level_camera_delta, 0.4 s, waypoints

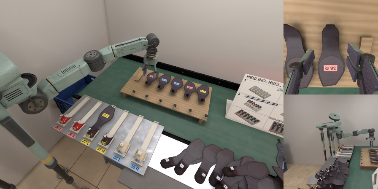R 78 644 860, 0 100 -1, -91 0 41, 62. Base. Camera 783, 2 70 71, 100 -3 0

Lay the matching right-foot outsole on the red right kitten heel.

R502563502501500499500 B500500500
